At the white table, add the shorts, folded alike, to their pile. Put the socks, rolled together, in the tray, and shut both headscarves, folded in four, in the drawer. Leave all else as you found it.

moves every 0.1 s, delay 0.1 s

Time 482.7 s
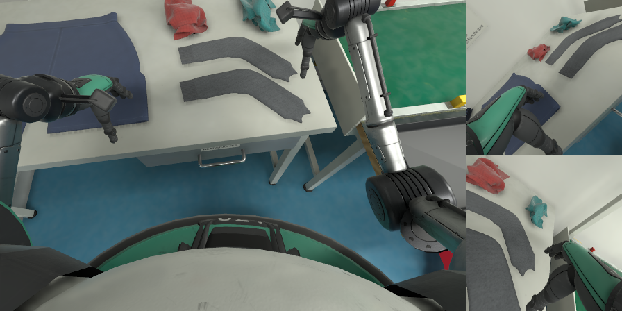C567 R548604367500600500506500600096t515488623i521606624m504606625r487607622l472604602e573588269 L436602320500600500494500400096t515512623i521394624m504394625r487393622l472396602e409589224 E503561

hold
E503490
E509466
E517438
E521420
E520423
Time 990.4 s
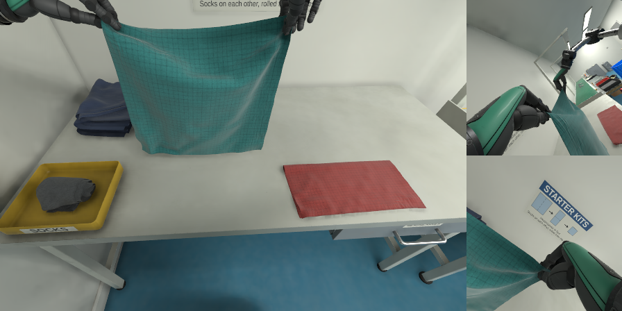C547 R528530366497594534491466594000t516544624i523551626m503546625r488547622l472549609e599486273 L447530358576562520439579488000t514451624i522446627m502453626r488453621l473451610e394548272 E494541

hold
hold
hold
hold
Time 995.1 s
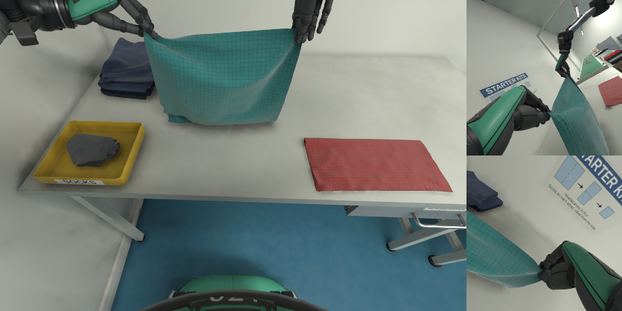C554 R538556371500600506499494600000t516544624i523552626m503546625r488547622l472549609e597498282 L455557371563574524431568474000t514450624i522446627m502453625r488453621l473451610e393553276 E500549

R500517473493500500500 L500516472499503502500e486501479
R501516473493500500500 L500516473500504501500e487499480
R501515474494500500500 L501516474500504501500
R501514476494500500500 L501515475499503502500
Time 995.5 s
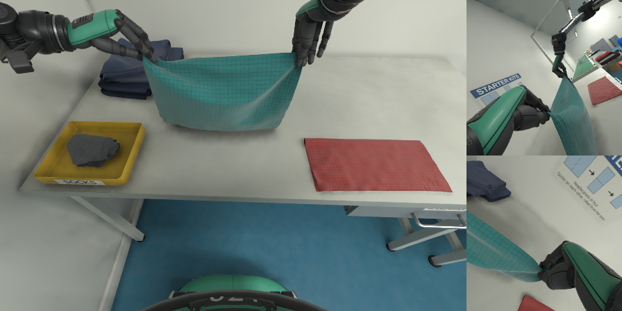C554 R538564360500600497499503600000t516544624i523552626m503546625r488547622l472549609e601500280 L455564360562575520428566477000t514450624i522446627m502453626r488453621l473451610e387554268 E500549

R500513478494500500500e504500496 L500512477499503502500
R500513478494500500500 L500512478499503502500
R500512479494500500500 L500512478499503502500
R500511479494500500500 L500512479499502502500
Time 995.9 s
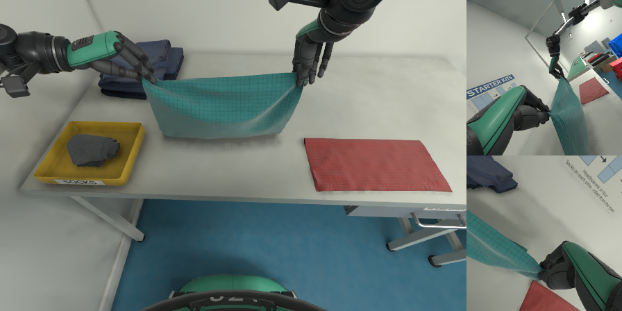C554 R538569351500599489499511599000t516544624i523552626m503546625r488547622l472549609e603500278 L455569350561577517426564479000t514450624i522446627m502453626r488453621l473451610e383553261 E500549

R500511480495500499500 L500511479500502502500
R500511480495500499500 L500510480500502502500
R500510481495500500500e507511499 L500510481499503502500
R500509482495500500500 L500509482499503501500
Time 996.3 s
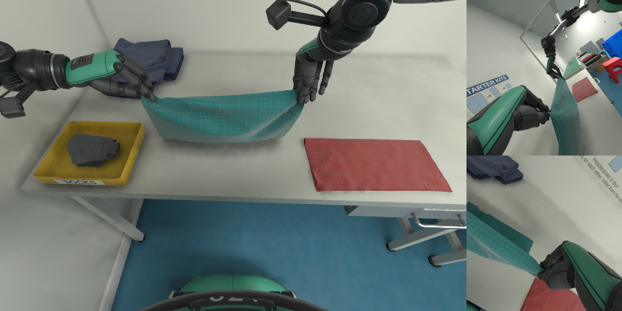C554 R538574342501598482500518598000t516544624i523552626m503546625r488547622l472549609e605501277 L455574342559579515423561481000t514450624i522446627m502453626r488453621l473451610e380552255 E500549

R501509483495500500500 L501509482499502501500
R501508483495500500500 L501508482500502502500
R500508483495500500500 L500507483500502502500
R500507484496500500500 L500507484500502501500
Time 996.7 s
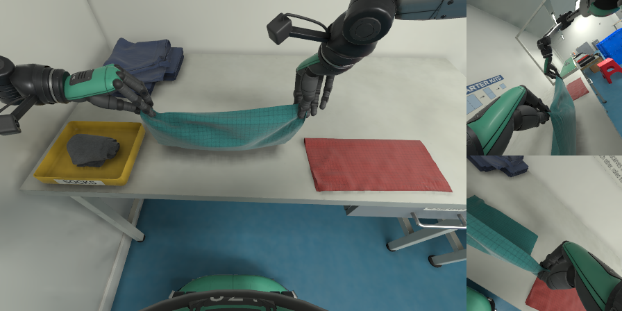C554 R538578335500597476500524597000t516544624i523552626m503546625r488547622l472549609e608505276 L455578334558580513422560483000t514450624i522446627m502453626r488453621l473451610e378549250 E500549

R500507486496500500500 L500507485500502501500
R501506487496500500500 L500506486500502502500
R500506487497500500500 L500505487499502502500
R500503492 L500503492
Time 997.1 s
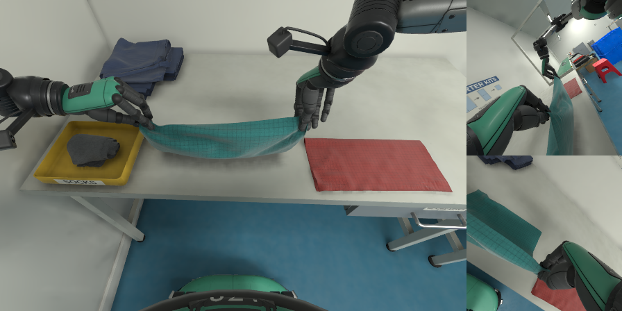C554 R538581329500596471500529596000t516544624i523552626m503546625r488547622l472549609e609506276 L455581328557581511420558485000t514450624i522446627m502453626r488453621l473451610e376546247 E500549

R500501496499500500500 L500501496500501500500
hold
L500500500
hold
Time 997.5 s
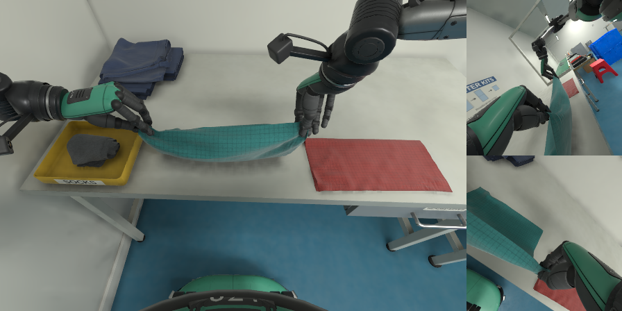C554 R538581327500595469500531595000t516544624i523552626m503546625r488547622l472549609e610506275 L455581326557582510419557486000t514450624i522446627m502453626r488453621l473451610e376545246 E500549

hold
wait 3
R498504502500499500500 L498504500
R495508504500498500500 L496508500500499501500
R494511506500498500500 L495511500500498502500
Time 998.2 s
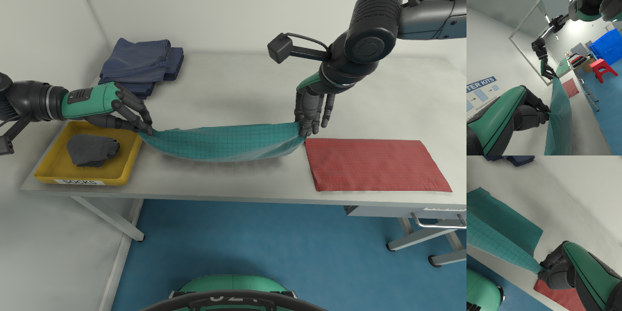C554 R538582327500595469499531595000t516544624i523552626m503546625r488547622l472549609e610507276 L455582326557582510419557486000t514450624i522446627m502453626r488453621l473451610e376546246 E500549

R493511508500498500500 L495512500500498502500
R494512509500498500500 L495513500500499502500
R494513509500498500500e489501511 L495514501499499503500
R495514511500498500500 L496514501499498503500
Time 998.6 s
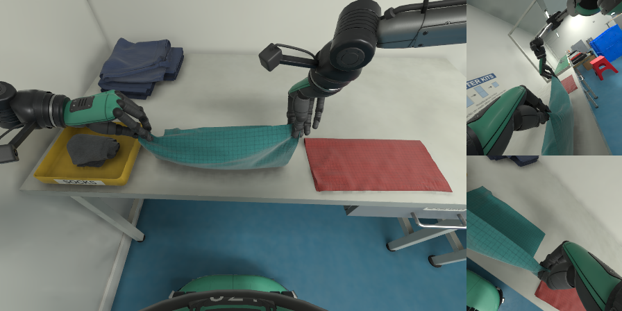C554 R535586330501595469496531595000t516544624i523552626m503546625r488547622l472549609e607508279 L453587326554583511418555484000t514450624i522446627m502453626r488453621l473451610e376546245 E500549

R496514513501498500500 L497514503499498503500
R497515515501498500500 L497515506500498504500e502503505
R498515517 L498515511500498504500e504507510
R498515519500499500500 L498515517500498504500
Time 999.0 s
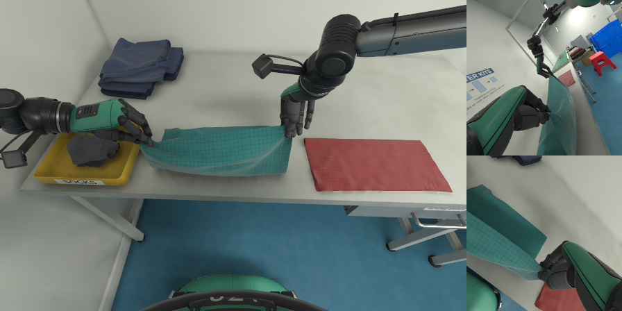C554 R534592335502595469494531595000t516544624i523552626m503546625r488547622l472549609e603509284 L451593327550586511416552481000t514450624i522446627m502453626r488453621l473451610e376547246 E500549

R498516521500499500500 L499515522499497504500
R498515522500498500500 L499515525499497505500
R498516522 L499515526499498505500
R498515522 L499516526499498505500
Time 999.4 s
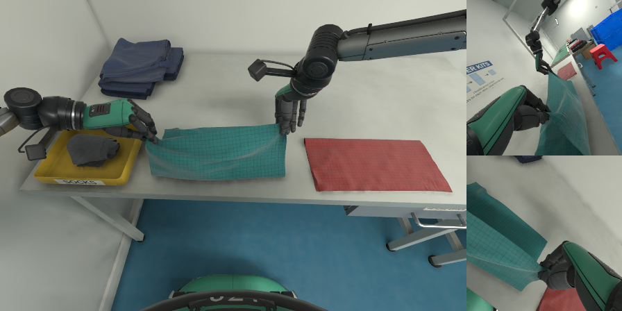C554 R533599343503595469492531595000t516544624i523552626m503546625r488547622l472549609e598513288 L450599335545588512414547477000t514450624i522446627m502453626r488453621l473451610e379553251 E500549

R498515522e486508511 L499515525499498505500
R499515521 L499515523499498505500
R499516519 L499515521500498505500
R498514519 L499514519500498505500
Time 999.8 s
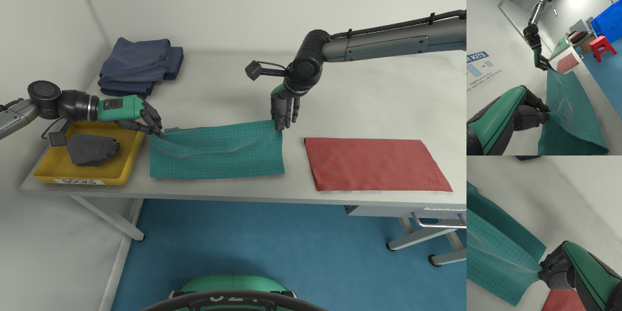C554 R532605352503595469492531595000t516544624i523552626m503546625r488547622l472549609e593516293 L450606345539591511412541475000t514450624i522445627m502453626r488453621l473451610e384558259 E500549

R498514518 L499515517499498505500
R498514517 L499514517499499504500e512502516
R499514516 L499514517499499504500
R498513515 L499512516499499504500
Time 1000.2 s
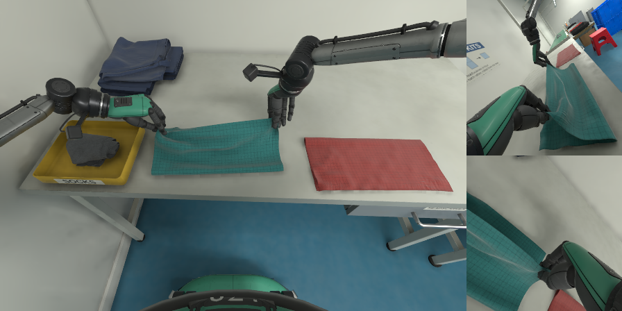C554 R532611359503595469492531595000t516544624i523552626m503546625r488547622l472549609e588521297 L449612353534594510411535472000t514450624i522445627m502453626r488453621l473451610e389561266 E500549

R498513514 L499513514499499505500
R499511514 L499511514500499504500
R499511513 L500511513500499504500
R499511511 L500510512499499503500
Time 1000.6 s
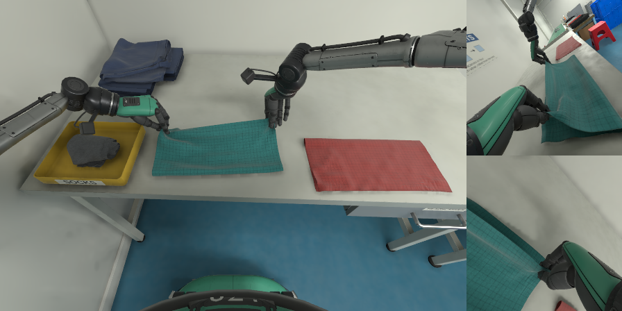C554 R531616365503595469492531595000t516544624i523552626m503546625r488547622l472549609e583527299 L448618359528595509409530471000t514450624i522445627m502453626r488453621l473451610e394563272 E500549

R499509510 L500508511499499503500
R500505506 L500505506
L500502502
L499500500501500501500
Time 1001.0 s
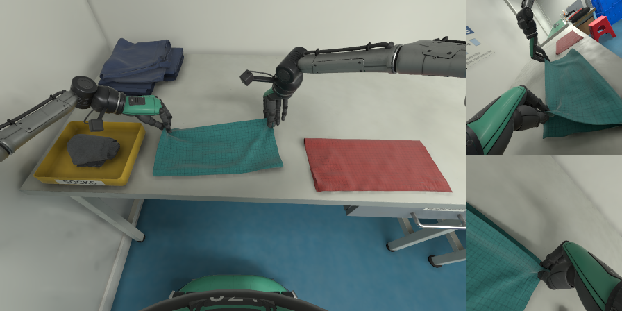C554 R531620369503595469492531595000t516544624i523552626m503546625r488547622l472549609e580531300 L448621363525596508408526470000t514450623i522445627m502453626r488453621l473451610e398564276 E500549

hold
hold
R500501501 L500501501
R500503502 L500504502500500501500
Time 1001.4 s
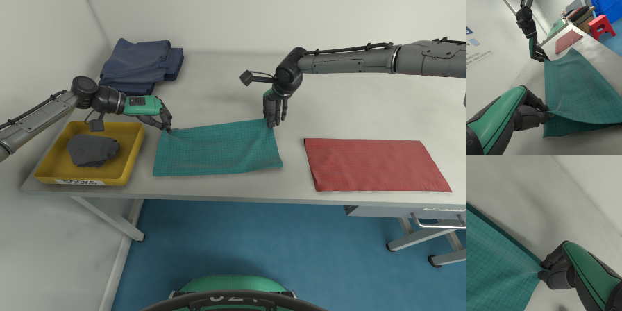C554 R531620369503595469492531595000t516544624i523552626m503546625r488547622l472549609e580531301 L448622363525597508408526470000t514450623i522445627m502453626r488453621l473451610e398564276 E500549

R500505502 L499506504499500502500
R500506502 L499507505499500503500
R500507502500501500500 L500508505
R500508502 L500509505500500502500
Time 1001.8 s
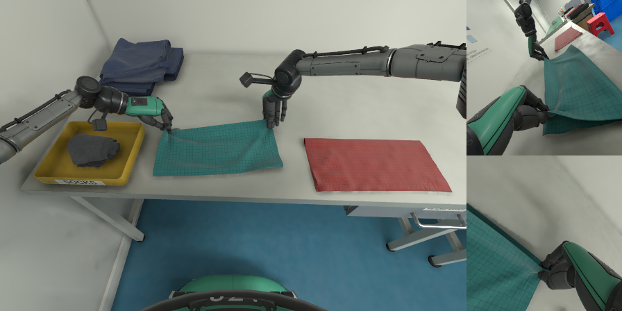C554 R531622370503595469492531595000t516544624i523552626m503546625r488547622l472549609e579532301 L448624365522597507408523470000t514450623i522445627m502453626r488453621l473451610e400564278 E500549

R500506502 L500507504499499502500
R499504501 L500504504
L500502502500500501500
R500501500
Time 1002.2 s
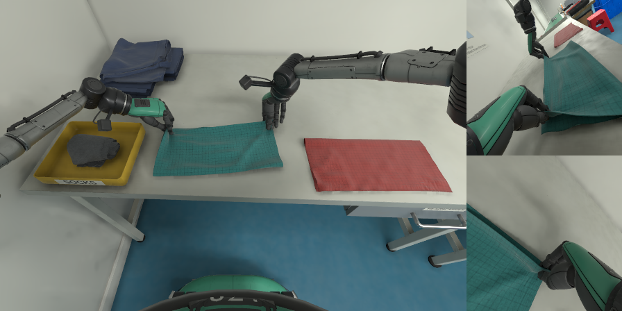C554 R530625371503595469493531595000t516544624i523552626m503546625r488547622l472549609e577534301 L448627366520598506407521469000t514450623i522445627m502453626r488453621l473451610e403565279 E500549

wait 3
Rt503526487i497482492m502494496r499502500l500502501 Lt505475487i497521491m502506496r500498501l499499500
Rt501509495i498496497m501504499r499506500l499509501 Lt502495497i498507497m501496499r499493501l499492501
Rt500488500i499511500m501520503r498521502l499519501 Lt501518501i499492499m502483500r499485501l498484501
Rt501481501i501515500m500517501r500519501l501520500 Lt501526502i500486499m501480500r499481500l500483500
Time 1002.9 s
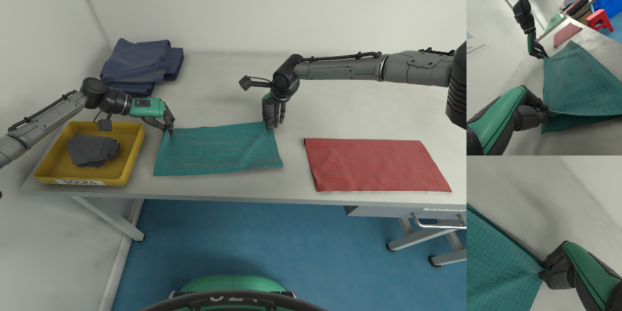C554 R530625371503595469493531595000t515545623i520553626m503548625r487549622l472552610e577534301 L448627366520598506407521469000t514449623i522445627m502452625r488451622l472449610e403565280 E500549

Rt500476502i500517500m501514500r501512500l501513499 Lt501528502i500486499m501480501r501488500l501489499
Rt500486501i500509499m501509499r501506499l501506499 Lt500518500i499491499m501489500r501492499l501494499
Rt500495500 Lt500506499i499497499m501496500r501495499l501495499
Rm500503500 Lt500501500i499501500
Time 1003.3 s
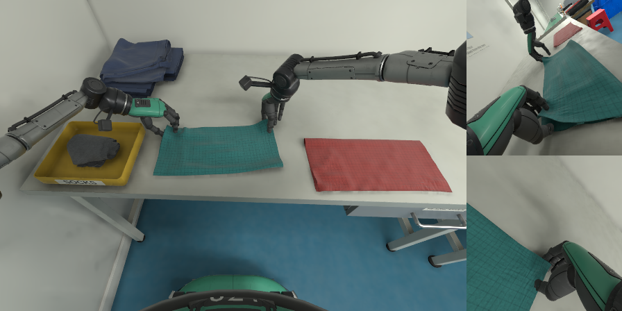C554 R530625371503595469493531595029t515524624i521570626m504566625r487567622l472571609e577534301 L448627366520598507407521469030t515475624i522430626m504431625r488434622l472432610e403565280 E500549

Rt500501500i500499500 Li500501500m500501500r500498500
hold
Lt500499500
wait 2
R501499504502500500500 L496499501500500501500
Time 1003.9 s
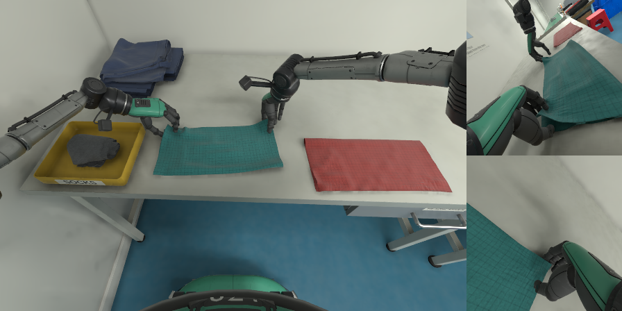C554 R530625371503595469493531595030t515524624i521569625m504569625r487570622l472572609e577534301 L448627366520598507407521469030t515476624i521431625m504431625r488430621l473428609e403565280 E500549

R501499508503500500500 L492499501
R502498513505500501500e497498501 L488498502499500502500
R502498516507500501500 L485498503499500503500
R503496518508501501500 L483496503
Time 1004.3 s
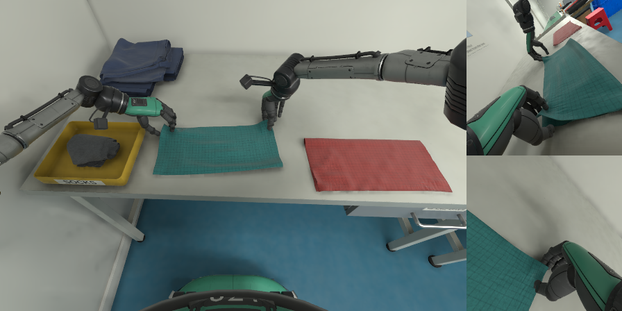C554 R531624375502596474492527596030t515524624i521569625m504569625r487570622l472572609e576534301 L444626367518598506407519469030t515476624i521430625m504431625r488430621l473428609e403564280 E500549

R503495516508500501500 L484493501
R505490509506500500500 L489488499
R509485501504501500500 L495484497500501500500
R511481497503502500500 L499482495
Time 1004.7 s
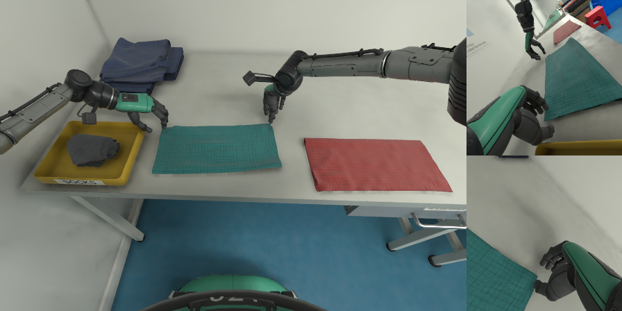C554 R533622380502598483493517598030t515524624i521569625m504569625r487570622l472572609e577533301 L439623367517598506407518469030t515476624i521430625m504431625r488430621l473428609e402562280 E500549

R511481495502502500500 L500481495500501500500
R510481495502502500500 L499482496500501500500e491490497
R510481495 L499482496
R510481495502501500500e518493492 L499482496499501500500
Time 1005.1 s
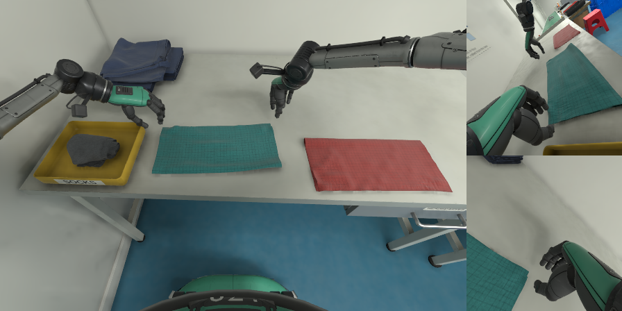C554 R537614379501599486496514599030t515524624i521569625m504569625r487570622l472572609e583528299 L438616366517598506406518471030t515476624i521430625m504431625r488430621l473428609e398559278 E500549

R511481496502501500500 L500482496499502500500
R511481496502502501500 L499481496
R510480496501502500500 L499481496500501500500
R510480495501502500500 L499481496500501500500
